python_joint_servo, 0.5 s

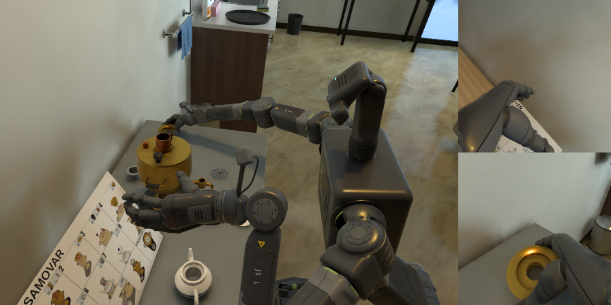R joints 79 47 -96 28 111 -15 47, 714 -581 31, 59 35 -73, 51 -86 0, 96, tips 16 -19 119, 22 108 123, 4 78 125, -12 80 122, -26 83 111. L joints 66 46 -8 135 41 -97 117, 491 242 465, 73 -64 -24, -66 -75 -1, 96, tips 15 12 123, 21 -106 124, 4 -106 125, -13 -107 122, -28 -104 102. Torso joints 196. Base. Camera 317 711 921, 6 -80 -60, -99 -12 6
right.servo_j([1.381, 0.817, -1.678, 0.492, 1.938, -0.260, 0.819])
right.gripper.move(0.096)
right.move_thumb(0.016, -0.019, 0.119)
right.move_index(0.022, 0.108, 0.123)
right.move_middle(0.004, 0.078, 0.125)
right.move_ring(-0.012, 0.080, 0.122)
right.move_little(-0.026, 0.083, 0.111)
left.servo_j([1.160, 0.802, -0.139, 2.363, 0.714, -1.685, 2.041])
left.gripper.move(0.096)
left.move_thumb(0.015, 0.012, 0.123)
left.move_index(0.021, -0.106, 0.124)
left.move_middle(0.004, -0.106, 0.125)
left.move_ring(-0.013, -0.107, 0.122)
left.move_little(-0.028, -0.104, 0.102)
torso.move(0.196)
base.move(0.000, 0.000, 0.000)

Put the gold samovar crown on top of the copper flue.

right.servo_j([1.381, 0.817, -1.679, 0.493, 1.938, -0.259, 0.821])
right.gripper.move(0.076)
right.move_thumb(0.014, -0.003, 0.124)
right.move_index(0.021, 0.098, 0.126)
right.move_middle(0.004, 0.074, 0.124)
right.move_ring(-0.012, 0.087, 0.122)
right.move_little(-0.027, 0.090, 0.109)
left.servo_j([1.161, 0.801, -0.141, 2.362, 0.713, -1.685, 2.041])
